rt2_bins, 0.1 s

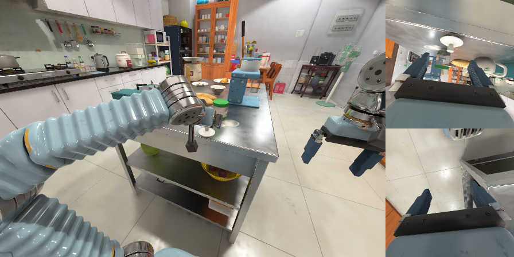R 424 -202 39, 0 0 -100, 0 100 0, 94. L 441 159 78, 80 2 -60, -3 100 0, 94. Camera 54 36 297, 78 34 -52, 40 -92 0

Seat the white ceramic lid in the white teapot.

0 128 128 128 128 128 128 0 128 128 127 128 128 129 0
